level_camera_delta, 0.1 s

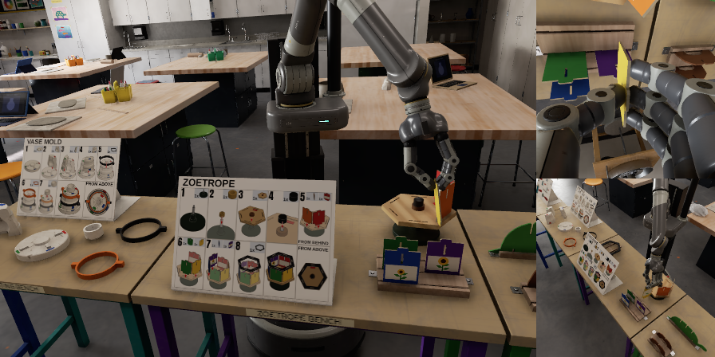R 388 431 897, 19 92 -34, 95 -26 -17, 0, tips 0 -11 176, 30 11 178, 0 10 178, -30 10 178. Base. Camera 673, -3 40 91, 100 7 0

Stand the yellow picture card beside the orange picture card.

R495500506496461514500t500515493i500492497m500491496r500492497 B500500500
